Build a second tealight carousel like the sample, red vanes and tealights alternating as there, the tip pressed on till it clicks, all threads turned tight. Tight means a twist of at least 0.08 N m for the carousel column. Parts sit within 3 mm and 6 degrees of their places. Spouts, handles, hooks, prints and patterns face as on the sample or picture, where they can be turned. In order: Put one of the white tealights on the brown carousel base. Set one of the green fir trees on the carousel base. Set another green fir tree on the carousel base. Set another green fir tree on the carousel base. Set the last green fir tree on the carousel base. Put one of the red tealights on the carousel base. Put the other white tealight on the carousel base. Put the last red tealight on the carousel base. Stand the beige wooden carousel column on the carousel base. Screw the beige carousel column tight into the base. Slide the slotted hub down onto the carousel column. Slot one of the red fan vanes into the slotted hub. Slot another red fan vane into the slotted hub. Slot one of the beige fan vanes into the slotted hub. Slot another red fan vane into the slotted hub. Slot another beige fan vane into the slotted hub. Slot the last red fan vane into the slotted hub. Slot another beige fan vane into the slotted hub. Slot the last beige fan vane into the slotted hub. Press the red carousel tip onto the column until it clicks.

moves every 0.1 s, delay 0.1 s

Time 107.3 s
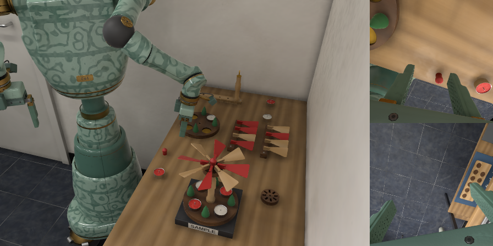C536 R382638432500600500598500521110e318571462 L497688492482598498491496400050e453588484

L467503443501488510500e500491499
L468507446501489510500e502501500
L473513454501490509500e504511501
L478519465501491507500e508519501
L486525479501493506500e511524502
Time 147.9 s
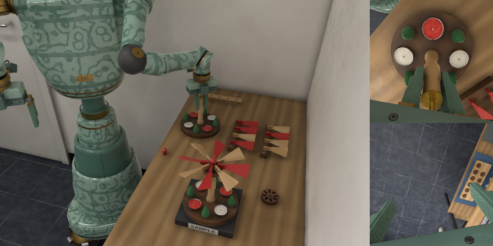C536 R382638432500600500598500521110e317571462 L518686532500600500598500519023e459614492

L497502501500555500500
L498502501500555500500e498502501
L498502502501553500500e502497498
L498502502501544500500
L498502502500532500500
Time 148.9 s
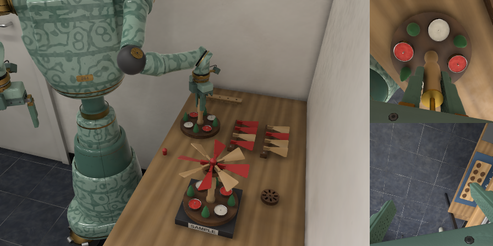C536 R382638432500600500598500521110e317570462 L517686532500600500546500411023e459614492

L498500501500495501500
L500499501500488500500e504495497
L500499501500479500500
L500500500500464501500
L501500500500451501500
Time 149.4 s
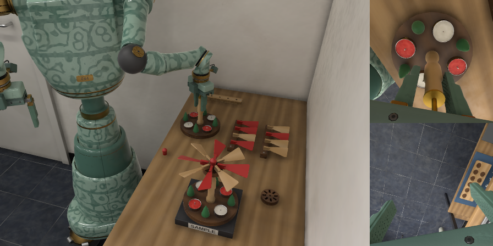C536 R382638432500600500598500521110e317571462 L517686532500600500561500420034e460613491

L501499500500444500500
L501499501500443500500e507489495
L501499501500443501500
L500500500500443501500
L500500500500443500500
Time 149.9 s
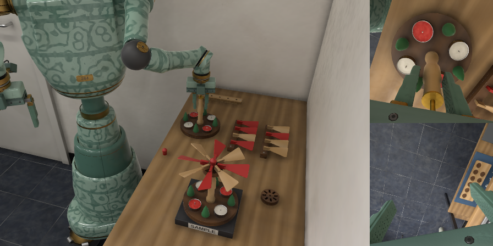C536 R382638432500600500598500521110e317570462 L517686532500600500600500504034e464608489

L500500501500443500500e508489496
L501499501500443501500
L501500501500443501500
L500500501500443500500
L499500501500443500500
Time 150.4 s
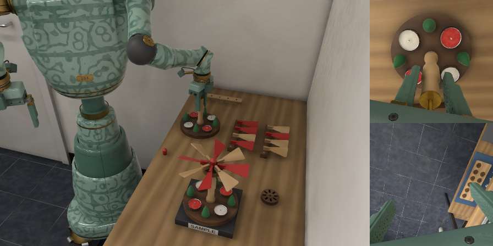C536 R382638432500600500598500521110e317570462 L518686532500600500538500592034e469603487

L500499501500443500500e511487497
L500499500500443501500
L500499500500443501500
L500500500500445500500
L500500501500455500500
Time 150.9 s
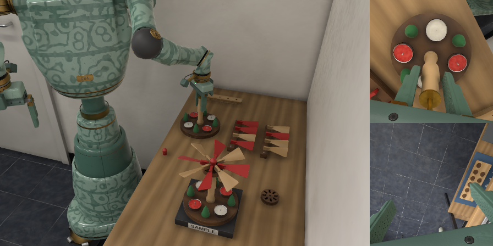C536 R382638432500600500598500521110e317570462 L517686532499600500449499586034e473597486

L500499501500467500500
L500499500500482500500
hold
hold
hold
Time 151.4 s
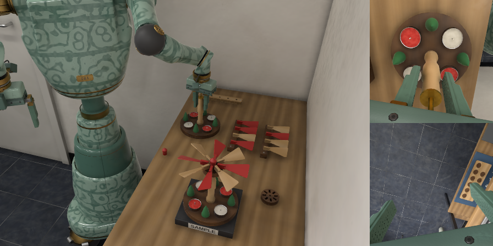C536 R382638432500600500598500521110e317570462 L517686532500600500414499550034e475595486

L500500501500500500480
hold
hold
hold
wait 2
L500501500500514500500e500501500
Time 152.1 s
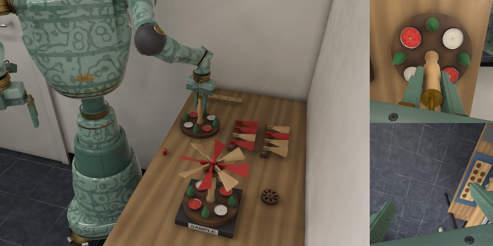C536 R382638432500600500598500521110e317570462 L517686532500600500414500550023e475595486

L500501500500530500500
L500501500500544500500
L500501500500553499500
L500501500500558499500
L500502500500559500500e491512503
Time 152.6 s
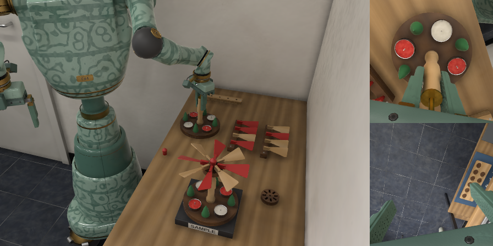C536 R382638432500600500598500521110e317571462 L518686532500600500454500589023e472598486

L500502500500559500500
L500502499500559500500
L500502499500559499500e490512503
L500502499500559499500
L500502499500559499500
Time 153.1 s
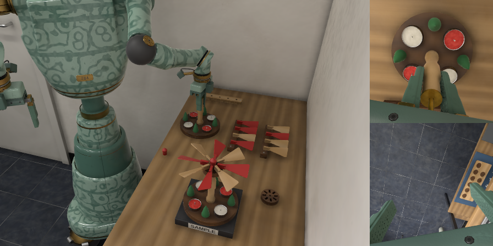C536 R382638432500600500598500521110e318570462 L518686532500600500555501584023e467604487

L500502499501558499500e490511504
L500502499501558499500
L499502499500559499500
L499502499500560499500e491511505
L499502499500559499500
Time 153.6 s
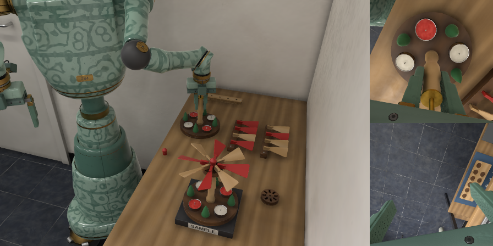C536 R382638432500600500598500521110e318571462 L517686532500600500600500495023e463609489

L499502499500559499500
L499502499499559500500
L499502499499559500500e495507504
L499502500499559499500e501498499
L499502500500559499500
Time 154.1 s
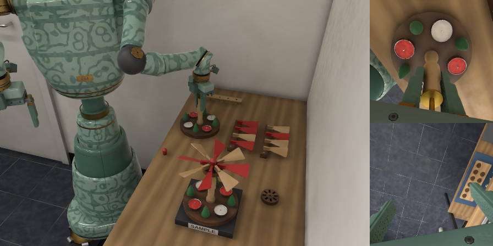C536 R382638432500600500598500521110e317570462 L517686532500600500535500406023e459613491

L499502499500559500500e497504502
L499502500500559500500e502498499
L499502500500559500500e503498499
L499502500500559500500
L499502500500557500500
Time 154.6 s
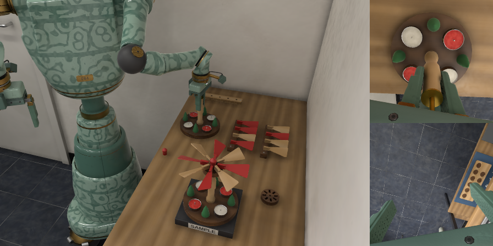C536 R382638432500600500598500521110e317571462 L517686532500600500444500417023e460613491

L499502500500547500500e495507505
L499502500500534500500
L499502500500518500500
L499502500500507500500
hold
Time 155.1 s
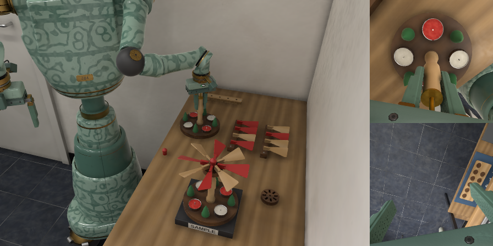C536 R382638432500600500598500521110e318570462 L517686532500600500403500474023e458616493

hold
L499501500500498500511
L499500500501496501500
L499500500501489501500
L500499500500479500500
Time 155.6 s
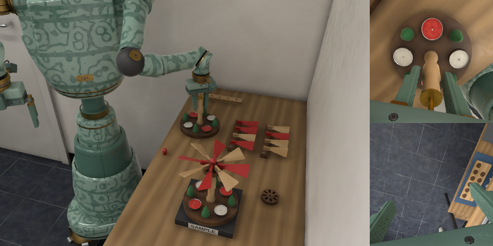C536 R382638432500600500598500521110e317570462 L517687532500600500404500472034e458616493

L500499500500464500500e503494496
L500499500500452500500
L500500500500446500500e506490494
L500500500500445500500
L499500499500445500500
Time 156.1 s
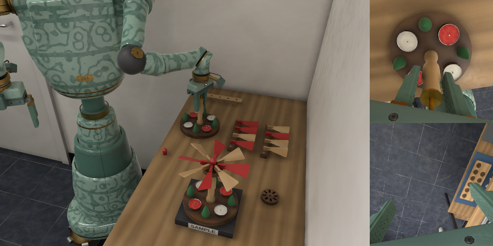C536 R382638432500600500598500521110e317570462 L517686532500600500442500418034e460613491

L500499499500445500500e505490495
L500499500500444500500
L501500500500444500500
L500500500500445501500e508490496
L500500500500445501500
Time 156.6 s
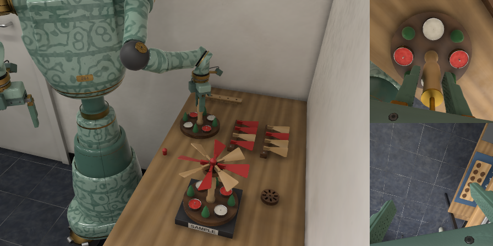C536 R382638432500600500598500521110e317570462 L517687532500600500547500412034e463608489

L501499500500445500500
L501499500500445500500e508490496
L500499501500445500500
L500500501500444500500
L501500501500444500500e510489497
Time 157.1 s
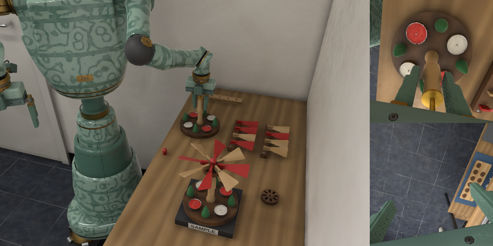C536 R382638432500600500598500521110e317571462 L517686532500600500598500481034e467604487

L500500501500445501500
L500500500500445501500
L500500500500445500500e510488498
L500499501500445500500
L500499501500445500500
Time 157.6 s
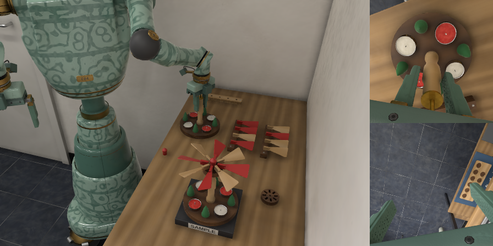C536 R382638432500600500598500521110e317571462 L517687532500600500568500573034e472598486

L500499501500445500500
L500500501499444500500
L500500501499444500500e515486500
L500500500500445501500
L500499500500445501500
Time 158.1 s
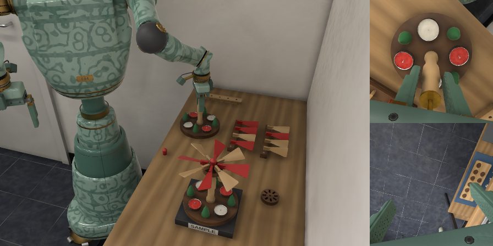C536 R382638432500600500598500521110e317571462 L517687532500600500466500594034e479590485

L500499501500447500500
L500499501500456500500
L500500500500468500500
L500500500500482500500
hold
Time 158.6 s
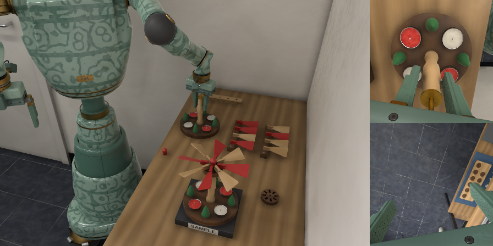C536 R382638432500600500598500521110e317571462 L517687532500600500410500544034e484586486

hold
hold
L500499500500501500480
hold
L500500500500500500500
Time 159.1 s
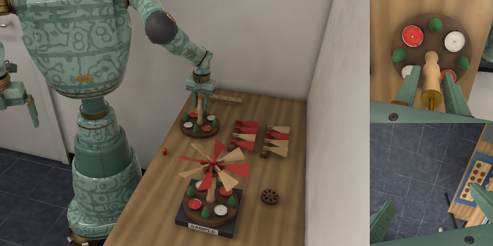C536 R382638432500600500598500521110e317571462 L517686532500600500409499542023e484586486

hold
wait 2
L500500500500514499500
L500501500499529499500e494507499
L500501500500544499500
L500501500500553499500
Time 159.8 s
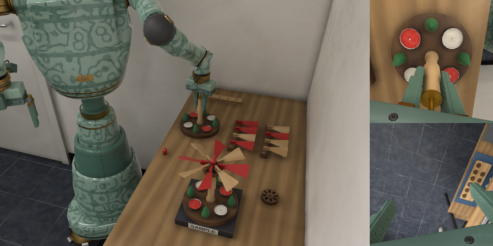C536 R382638432500600500598500521110e317571462 L517686532500600500419500559023e482587486

L500501500500558500500e487515500
L500501500500560500500
L500501500500560499500
L500501500501559499500e486514501
L499501500501559499500
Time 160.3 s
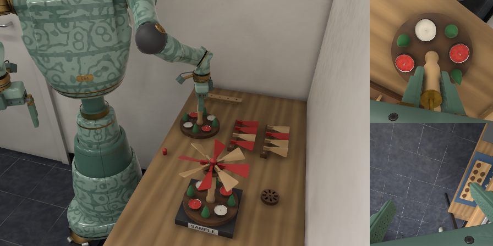C536 R382638432500600500598500521110e317570462 L517687532500600499507501600023e475595486

L499501500501560499500
L499501501501560499500e488514503
L499501501501559500500
L499501501501559500500
L499501501501560499500
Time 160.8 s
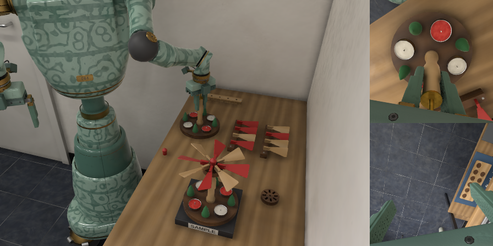C536 R382638432500600500598500521110e318571462 L517687532500600499591500542023e469601487

L499501501500560499500e490512504
L500501501501559499500
L500501501501559499500
L500501501500560499500e491512504
L500501501500560499500
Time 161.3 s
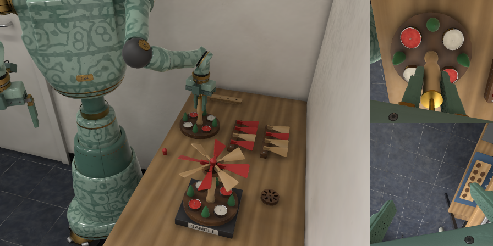C536 R382638432500600500598500521110e317570462 L517687532500600500581500441023e464607489

L500501501500559499500
L500502501500559499500e492511505
L500502500500559499500
L500502500500559499500
L500502500500559499500e495507504
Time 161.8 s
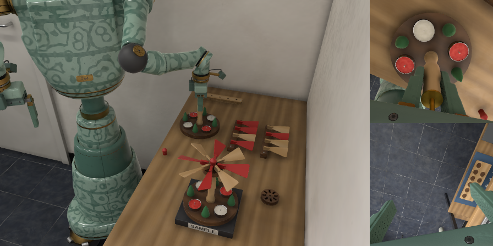C536 R382638432500600500598500521110e317571462 L517687532500600500487500401023e460613491

L500502500500559499500e501498499
L500502500500559499500
L500502500501560500500e496506503
L500502500501558499500
L500502500500547499500
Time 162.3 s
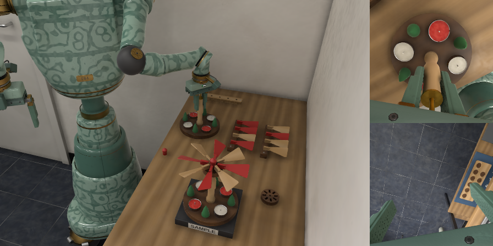C536 R382638432500600500598500521110e318571462 L517687532500600500407500464023e459615492

L500502500500533500500
L499501500500518500500
hold
hold
hold
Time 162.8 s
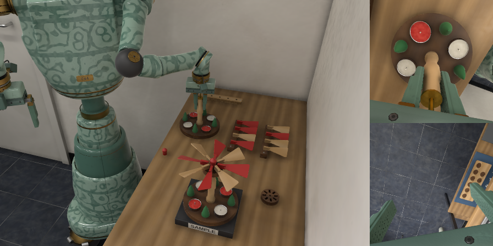C536 R382638432500600500598500521110e317571462 L517687532500600500401500515023e457618494

L500501500500498500511
L500501500500495501500e502496497
L500500500500488501500
L500499500500479500500
L500499501500464500500
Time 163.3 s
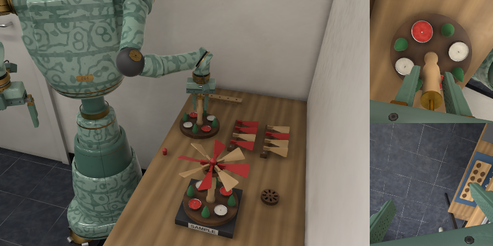C536 R382638432500600500598500521110e317570462 L517687532499600500400499503034e458617493

L499499500500452500500e505492495
L500500500500446500500
L500500500500445500500
L500500500500445501500e507490495
L500499500500445501500
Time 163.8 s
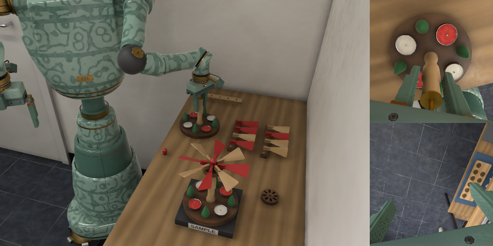C536 R382638432500600500598500521110e317571462 L517687532500600500434500424034e459614491

L500499500500444500500e507489495
L500500501500444500500
L500500500500445500500
L500500500500445500500e508489496
L501499500500445500500
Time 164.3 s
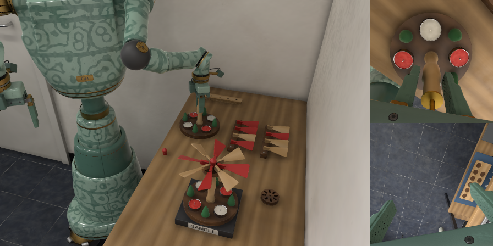C536 R382638432500600500598500521110e317571462 L517687532500600500528500404034e463609489

L500499501500445501500
L500500501500445501500
L500500500500444500500e509489497
L500499500500444500500
L500499501500445501500
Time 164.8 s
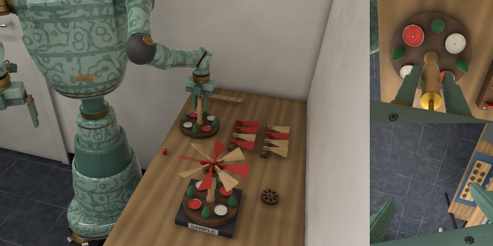C536 R382638432500600500598500521110e317571462 L517687532500600500598500482034e468602487

L501500501500445501500
L500500500500445500500e511488498
L500499500500445500500
L500499501499445500500
L500500501500445500500
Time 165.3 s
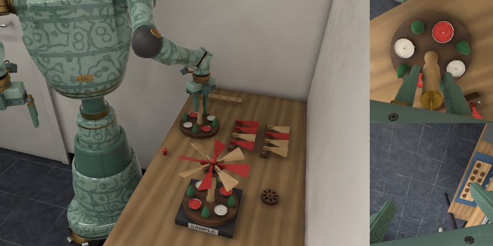C536 R382638432500600500598500521110e317571462 L517687532500600500569500573034e474596486

L500500501500444500500e513486500
L500499501500444500500
L500499500499445501500e505495500
L500500500499445501500
L500500500500445500500
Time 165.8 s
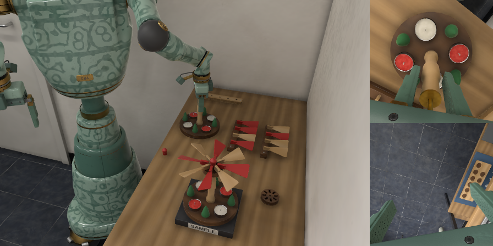C536 R382638432500600500598500521110e318570462 L517687532500600500476500597034e478592486

L500500500500445500500
L500499501500447500500
L500499501500456500500
L500499501500467500500
L500500500499482500500
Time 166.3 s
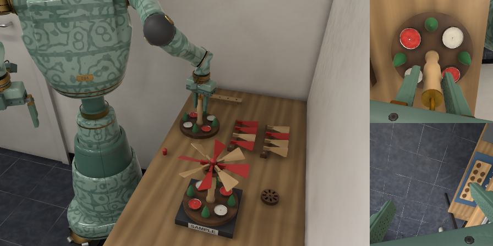C536 R382638432500600500598500521110e318570462 L517687532500600501414500551034e482587486

hold
hold
hold
L500499500500500500480
hold
L500500501
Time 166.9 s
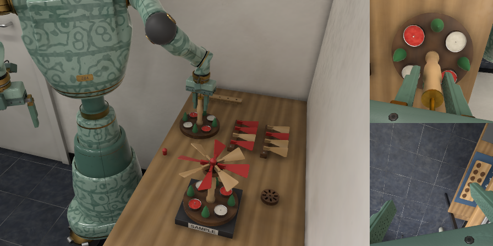C536 R382638432500600500598500521110e318570462 L517687532500600500409500541026e484586486

hold
hold
hold
L500500501501514500500
L500501500501530500500
L499501500501544500500e488511498
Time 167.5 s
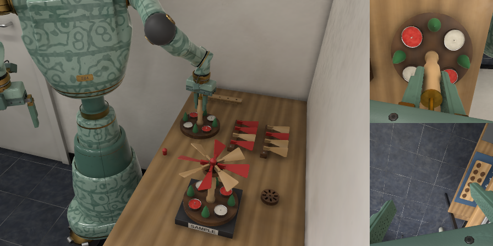C536 R382638432500600500598500521110e317570462 L517687532500600500415500553022e483587486

L499501500501552500500
L499501500501557500500
L499501499501558500500e486513500
L498501500501558500500
L498501500501558501500
